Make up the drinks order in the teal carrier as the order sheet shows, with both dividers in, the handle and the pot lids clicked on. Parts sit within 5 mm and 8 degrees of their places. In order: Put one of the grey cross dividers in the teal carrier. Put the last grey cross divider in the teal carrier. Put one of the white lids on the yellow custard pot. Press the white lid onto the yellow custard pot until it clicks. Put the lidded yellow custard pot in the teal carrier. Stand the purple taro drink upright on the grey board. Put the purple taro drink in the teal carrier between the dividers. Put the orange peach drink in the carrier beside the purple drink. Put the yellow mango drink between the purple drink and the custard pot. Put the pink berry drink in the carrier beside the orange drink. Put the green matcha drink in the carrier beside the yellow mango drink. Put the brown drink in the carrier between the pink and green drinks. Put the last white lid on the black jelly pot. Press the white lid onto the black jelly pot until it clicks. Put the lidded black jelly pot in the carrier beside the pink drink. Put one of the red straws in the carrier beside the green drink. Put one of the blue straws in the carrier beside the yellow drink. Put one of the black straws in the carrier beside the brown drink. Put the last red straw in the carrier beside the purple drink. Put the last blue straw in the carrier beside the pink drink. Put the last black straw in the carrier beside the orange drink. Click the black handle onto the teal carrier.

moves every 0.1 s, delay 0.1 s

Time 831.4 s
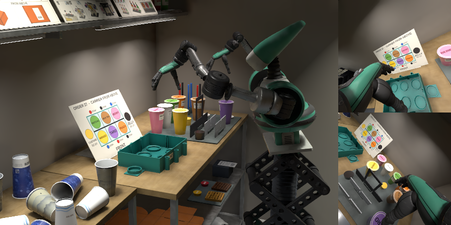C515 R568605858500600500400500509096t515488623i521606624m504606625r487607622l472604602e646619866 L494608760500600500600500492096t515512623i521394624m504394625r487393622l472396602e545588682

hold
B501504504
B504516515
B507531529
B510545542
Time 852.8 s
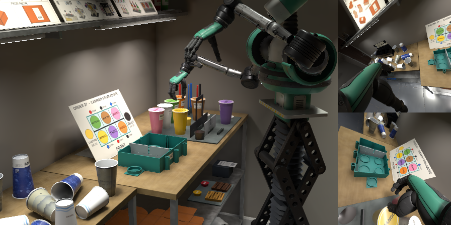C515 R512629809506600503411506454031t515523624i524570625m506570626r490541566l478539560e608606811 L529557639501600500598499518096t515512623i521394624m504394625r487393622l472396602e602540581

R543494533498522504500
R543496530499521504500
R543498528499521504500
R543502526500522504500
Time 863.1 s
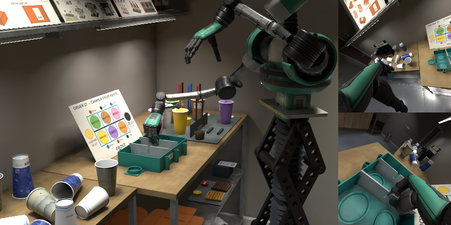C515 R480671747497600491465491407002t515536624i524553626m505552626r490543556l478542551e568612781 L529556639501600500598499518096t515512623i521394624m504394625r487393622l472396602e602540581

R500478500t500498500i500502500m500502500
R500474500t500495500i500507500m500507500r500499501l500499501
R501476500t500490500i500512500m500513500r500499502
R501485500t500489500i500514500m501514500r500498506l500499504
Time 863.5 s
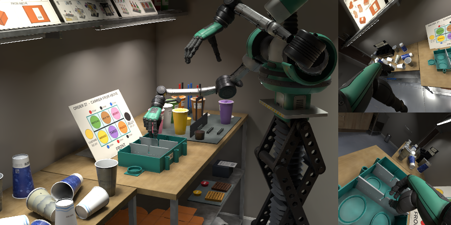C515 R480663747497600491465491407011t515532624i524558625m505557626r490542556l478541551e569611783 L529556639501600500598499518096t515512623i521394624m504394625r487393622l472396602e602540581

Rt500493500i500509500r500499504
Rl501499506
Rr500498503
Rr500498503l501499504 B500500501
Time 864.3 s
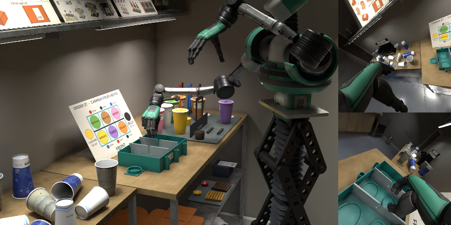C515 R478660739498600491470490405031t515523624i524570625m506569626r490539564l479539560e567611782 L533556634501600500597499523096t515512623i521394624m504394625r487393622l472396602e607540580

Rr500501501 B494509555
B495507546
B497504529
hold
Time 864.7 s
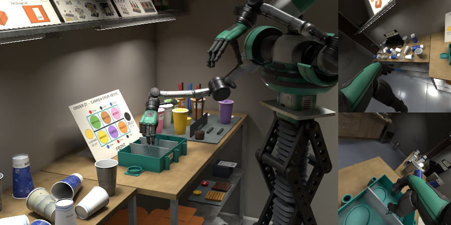C515 R478660714499600491485491402030t515524624i524570625m506569626r491540566l479539560e558611768 L549556617500600500593499537096t515512623i521394624m504394625r487393622l472396602e631540576

hold
hold
hold
hold
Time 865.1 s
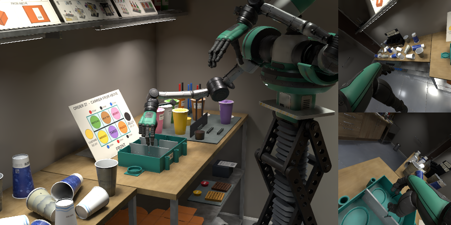C515 R477660714499600490485490402030t515524624i524570625m506569626r491540566l479539560e557611768 L548556619501600500593499537096t515512623i521394624m504394625r487393622l472396602e632540576

hold
hold
hold
hold
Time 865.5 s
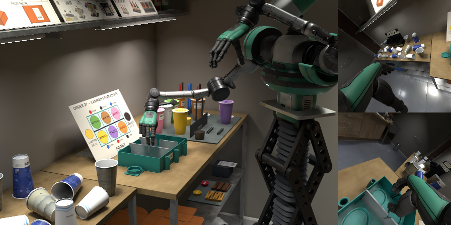C515 R478660714499600490485490402030t515524624i524570626m506569626r491540566l479539560e557611768 L548556618501600500593499537096t515512623i521394624m504394625r487393622l472396602e631540576

hold
R501491504500502500500t500498500i500502500m500502499
R501481510500506500500t500492500i500507500m500508499
R501477522500512500500t500487500i500513500m500513500
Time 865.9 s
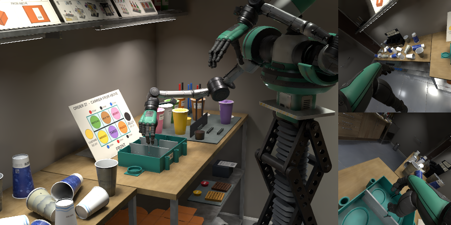C515 R478656716499600490481490402036t515521624i524572626m506572625r491540566l479539560e559611771 L548556618501600500593499537096t515512623i521394624m504394625r487393622l472396602e631540576

R502479534500518501500t500484500i500516500m500516500
R503482542500521501500t500484500i500515500m500515500
R503484545500523501500
R504486545500524502500t500495500
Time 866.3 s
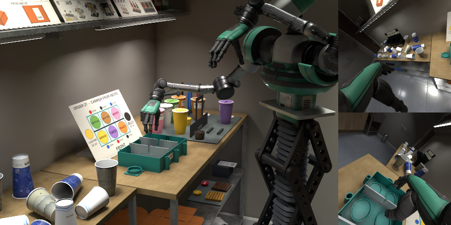C515 R478649730495599491458490410071t515504625i524590626m506590625r491540566l479539560e566612780 L548556618501600500593499537096t515512623i521394624m504394625r487393622l472396602e631540576

R505487545500524503500
R506488545500523504500e533503520
R507489545501523504500e533504514
R509491545502523504500
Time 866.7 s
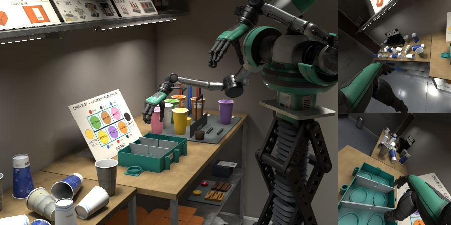C515 R480644749487599494430487430076t515501624i524592626m506592625r491540566l479539560e579612791 L548556618501600500593499537096t515512623i521394624m504394625r487393622l472396602e631540576

R509491545502524504500
R510492546503524504500
R511491546503524505500
R513492546504523505500
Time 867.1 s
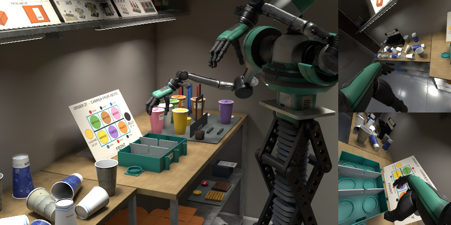C515 R484640769480598502411483457076t515501624i524592626m506592625r491540566l479539560e593614794 L548556618501600500593499537096t515512623i521394624m504394625r487393622l472396602e631540576

R514493547504524504500
R515493548505524504500
R516493548505524503500
R518493549505524502500
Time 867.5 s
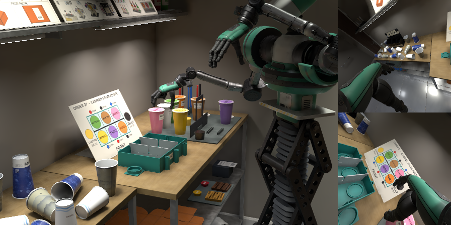C515 R490636789476596515403478489076t515501624i524592626m506592625r491540566l479539560e604617792 L548556618501600500593499537096t515512623i521394624m504394625r487393622l472396602e631540576

R520493551504525502500
R522493553504525501500
R525493554504525500500
R528493556503524500500
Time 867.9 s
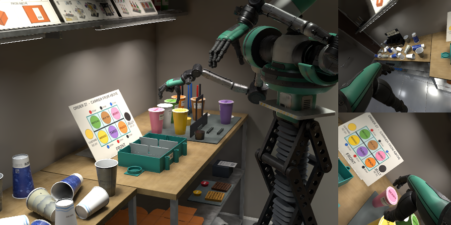C515 R499632812481594528406475522076t515501624i524592626m506592625r491540566l479539560e610620788 L548556618501600500593499537096t515512623i521394624m504394625r487393622l472396602e631540576

R531493557501524499500
R535494558499523498500
R538494558497522498500
R541496557495521498500
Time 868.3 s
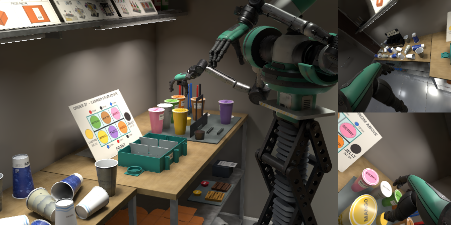C515 R513629836492594533418475551076t515501624i524592626m506592625r491540566l479539560e612620786 L548556618501600500593499537096t515512623i521394624m504394625r487393622l472396602e631540576

R542497556494519498500
R544499555492517499500
R547500554491516499500
R550503551491515500500e505492511
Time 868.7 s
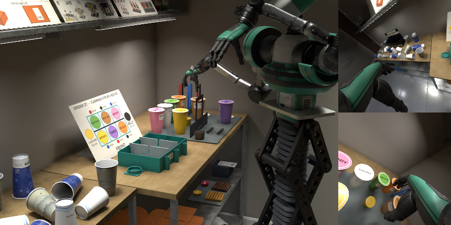C515 R532628859501597524435482574076t515501624i524592626m506592625r491540566l479539560e613619788 L548556618501600500593499537096t515512623i521394624m504394625r487393622l472396602e631540576

R551504549491513501500
R553508548492512501500
R553511546493511502500
R554516543494510502500
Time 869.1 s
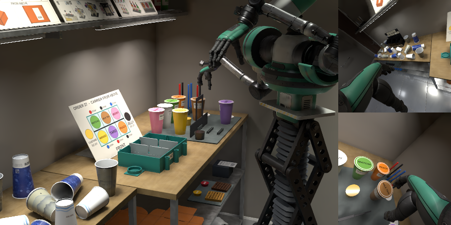C515 R556631881502600509451493587076t515501624i524592626m506592625r491540566l479539560e615615794 L548556618501600500593499537096t515512623i521394624m504394625r487393622l472396602e631540576

R554522540495509501500
R552530536496507501500
R548538533497506501500
R542548527498504500500
